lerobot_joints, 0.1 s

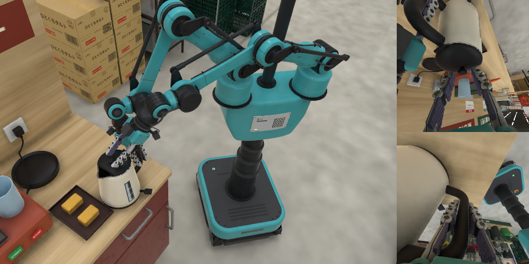R joints 76 48 155 17 102 -119, 212 -599 940, 22 27 -94, -71 70 4, 22. L joints -71 68 106 7 51 -1, 304 -688 1090, 11 -63 -77, 94 31 -11, 41. Torso joints 298. Camera 1025 -594 1987, -65 18 -74, 20 98 6
{"right_j1.pos": 75.6, "right_j2.pos": 48.4, "right_j3.pos": 155.2, "right_j4.pos": 16.6, "right_j5.pos": 101.9, "right_j6.pos": -118.7, "right_grip.pos": 19, "left_j1.pos": -70.9, "left_j2.pos": 67.7, "left_j3.pos": 105.9, "left_j4.pos": 7.3, "left_j5.pos": 50.7, "left_j6.pos": -1.3, "left_grip.pos": 36, "t1.pos": 298.3}

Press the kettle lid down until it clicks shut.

{"right_j1.pos": 76.2, "right_j2.pos": 45.1, "right_j3.pos": 153.1, "right_j4.pos": 17.1, "right_j5.pos": 100.9, "right_j6.pos": -119.6, "right_grip.pos": 0, "left_j1.pos": -70.3, "left_j2.pos": 57.9, "left_j3.pos": 107.5, "left_j4.pos": 7.6, "left_j5.pos": 50.8, "left_j6.pos": -2.1, "left_grip.pos": 36, "t1.pos": 298.5}
